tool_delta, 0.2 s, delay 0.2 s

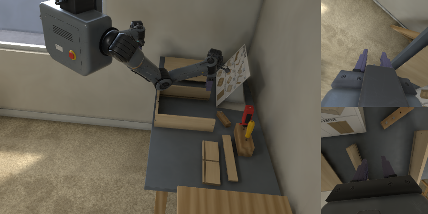R 369 1026 1564, 0 100 0, -6 0 -100, 40. L -85 1067 1976, 1 100 0, 94 0 33, 40. Base. Camera 1192, 5 61 79, 100 -8 0

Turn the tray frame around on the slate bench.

R416429542500500500500 L500500500 B500500500
